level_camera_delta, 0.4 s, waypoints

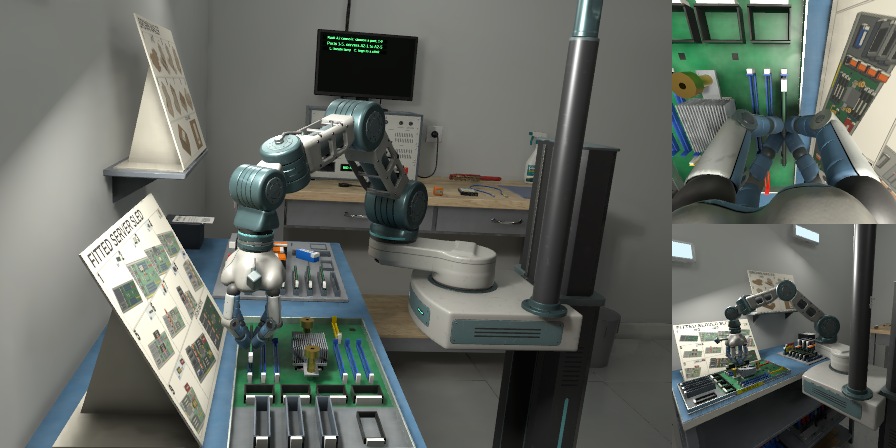R -117 431 977, -1 100 0, -79 0 62, 9, tips 0 -14 156, 14 0 157, 0 14 156, -14 0 156. Base. Camera 486, 1 22 97, 100 -7 0

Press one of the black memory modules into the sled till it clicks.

R500516501500501499491t500510495i482500489m500482490r517500490 B500500500
